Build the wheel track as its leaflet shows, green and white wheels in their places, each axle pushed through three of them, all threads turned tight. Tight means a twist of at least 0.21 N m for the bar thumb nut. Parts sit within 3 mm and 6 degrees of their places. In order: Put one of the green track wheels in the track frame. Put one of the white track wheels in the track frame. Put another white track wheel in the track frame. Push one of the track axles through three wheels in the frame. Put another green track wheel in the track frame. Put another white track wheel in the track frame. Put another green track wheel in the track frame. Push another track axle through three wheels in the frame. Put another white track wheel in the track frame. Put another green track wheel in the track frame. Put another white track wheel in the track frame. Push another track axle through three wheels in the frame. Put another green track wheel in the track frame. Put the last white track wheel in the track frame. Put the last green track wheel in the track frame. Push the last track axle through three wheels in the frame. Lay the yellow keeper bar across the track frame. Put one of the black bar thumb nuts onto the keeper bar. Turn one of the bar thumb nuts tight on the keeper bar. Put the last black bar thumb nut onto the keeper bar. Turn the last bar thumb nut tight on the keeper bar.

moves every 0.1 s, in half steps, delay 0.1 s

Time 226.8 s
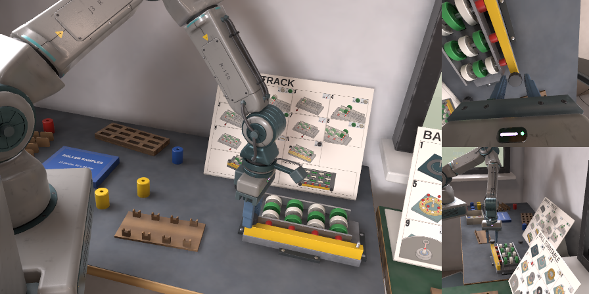C530 R528649427500600500466500406038e473524448

R500498500500392500500
R500500500500390500500
R500500500500390500500e517480466
R500500500500392500500
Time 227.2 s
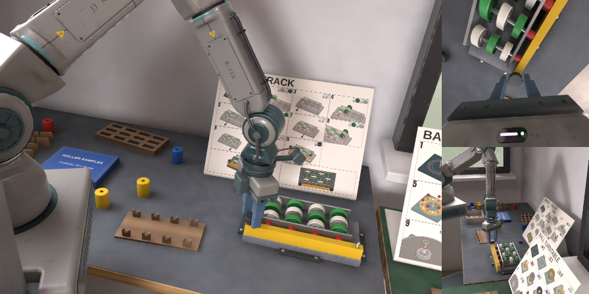C530 R528649427500600500544500410038e477519440

R500500500500392500500
R500500500500390500500
R500498500500390500500
R500500500500392500500
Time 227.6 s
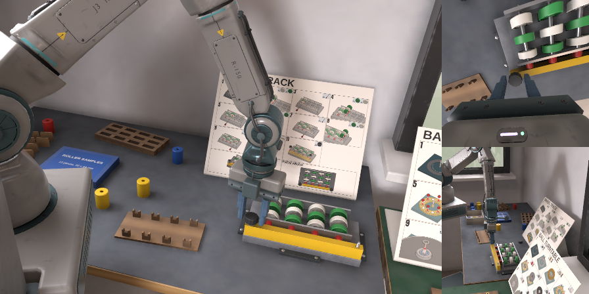C530 R528649427500600500595500469038e481516432

R500500500500392500500e516490464
R500500500502392499500
R498500501500392500500
R499498498499392498500
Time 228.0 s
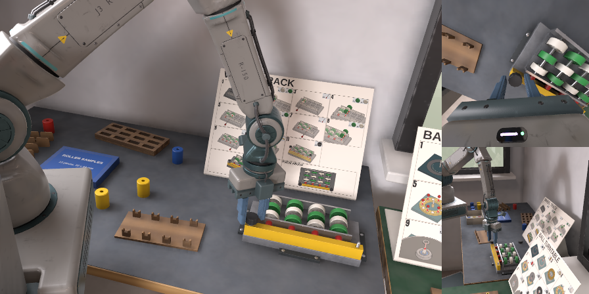C530 R528649427500600500588500547038e485514424

R500498500500392500500
R500500500500392500500e516496464
R500500500500392500500
R498500501500398500500e522500444
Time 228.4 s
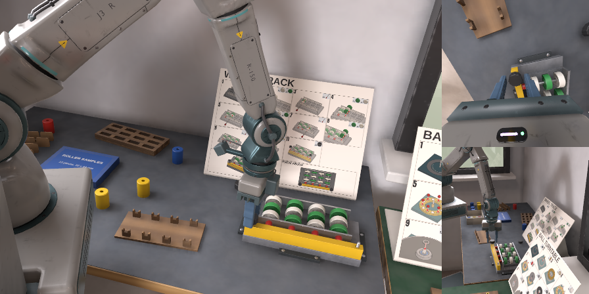C530 R528648427500600500528500596038e488512416

R500500500502436499500
R502500499502478499500
hold
hold
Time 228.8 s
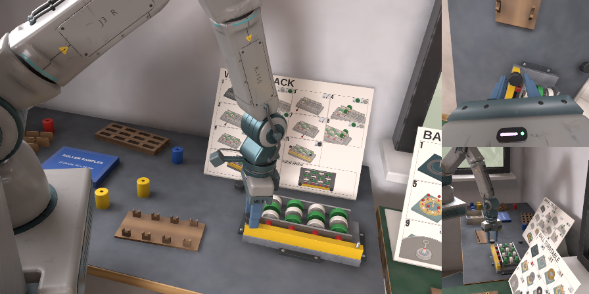C530 R528649428500600500489500599038e491512408

R501500497500500500478
hold
hold
hold
